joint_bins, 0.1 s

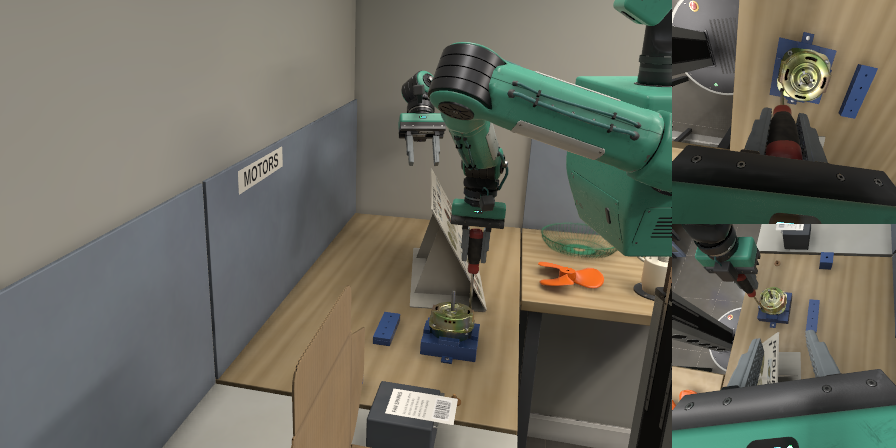R joints 84 86 -78 121 -52 72 -59, 434 -315 1214, 0 67 -74, 100 0 0, 50. L joints 110 -6 -116 115 -82 60 10, 346 -98 1050, 2 4 -100, 97 -25 1, 29. Torso joints 771. Base. Camera 660 1187 1563, -1 -95 -32, -100 1 0

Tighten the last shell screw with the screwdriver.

128 128 128 128 128 128 128 116 127 130 129 129 124 128 85 1 128 128 128 128
